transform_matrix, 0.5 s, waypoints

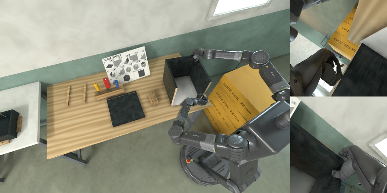R 723 -180 1045, 20 -8 -98, 94 -28 21, 47, tips 15 16 125, 21 78 125, 4 78 125, -12 78 121, -28 80 109. L 420 -68 921, 43 -90 -4, 79 36 50, 0, tips 17 -36 106, 19 -53 108, 7 -44 67, -10 -42 60, -22 -40 54. Base. Camera 99 691 2033, 44 -25 -86, -52 -85 -2
right matrix: 0.287 0.937 0.200 0.723 0.958 -0.276 -0.078 -0.180 -0.017 0.214 -0.977 1.045; gripper: 0.047; thumb: 0.015 0.016 0.125; index: 0.021 0.078 0.125; middle: 0.004 0.078 0.125; ring: -0.012 0.078 0.121; little: -0.028 0.080 0.109
left matrix: 0.435 0.792 0.429 0.420 0.243 0.356 -0.902 -0.068 -0.867 0.497 -0.037 0.921; gripper: 0.000; thumb: 0.017 -0.036 0.106; index: 0.019 -0.053 0.108; middle: 0.007 -0.044 0.067; ring: -0.010 -0.042 0.060; little: -0.022 -0.040 0.054
base: 0.000 0.000 0.000

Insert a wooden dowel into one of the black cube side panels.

right matrix: 0.287 0.937 0.201 0.723 0.958 -0.277 -0.078 -0.181 -0.017 0.215 -0.977 1.036; little: -0.028 0.081 0.109
left matrix: 0.732 0.619 0.283 0.409 0.067 0.348 -0.935 -0.083 -0.678 0.704 0.214 0.957; thumb: 0.018 -0.037 0.105; index: 0.019 -0.051 0.107; little: -0.022 -0.040 0.055
